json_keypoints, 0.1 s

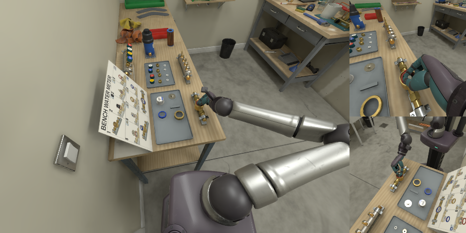R 542 36 74, 24 52 -82, 91 -42 0, 0, tips 16 41 122, 17 51 123, 6 45 63, -10 43 56, -22 42 51. Camera 14 155 688, 57 2 -82, 4 -100 0
{"arm": {"points": [512.5, -27.1, 171.4, 532.8, 40.1, 73.6, 550.9, 31.6, 73.6], "thumb": [15.8, 40.6, 122.3], "index": [17.5, 51.0, 123.3], "middle": [6.4, 44.9, 62.9], "ring": [-10.5, 42.9, 56.2], "little": [-22.0, 41.6, 51.2]}}

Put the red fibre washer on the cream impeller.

{"arm": {"points": [519.1, -27.5, 171.3, 536.6, 40.5, 73.5, 555.1, 32.7, 73.5], "thumb": [17.0, 47.8, 119.5], "index": [18.6, 44.0, 120.5], "middle": [6.4, 44.9, 62.8], "ring": [-10.2, 42.7, 56.3], "little": [-21.6, 41.6, 51.2]}}
